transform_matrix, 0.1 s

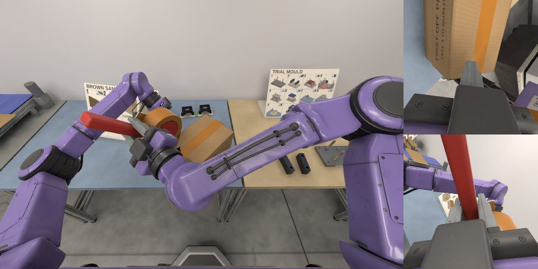R 387 173 424, 70 72 0, 55 -54 64, 26. L 564 106 249, -24 -60 -76, -55 -56 62, 0. Base. Head 0 49. Camera 129 0 694, 66 0 -75, 0 -100 0
right matrix: -0.459 0.551 0.697 0.387 0.443 -0.538 0.717 0.173 0.770 0.638 0.003 0.424; gripper: 0.026
left matrix: 0.799 -0.550 -0.243 0.564 -0.570 -0.563 -0.598 0.106 0.192 0.617 -0.763 0.249; gripper: 0.000
base: 0.000 0.000 0.000
head: 0.001 0.849

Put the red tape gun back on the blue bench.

right matrix: -0.467 0.549 0.693 0.387 0.446 -0.531 0.720 0.172 0.764 0.646 0.003 0.424; gripper: 0.016
left matrix: 0.799 -0.550 -0.243 0.563 -0.570 -0.563 -0.598 0.106 0.192 0.617 -0.763 0.249
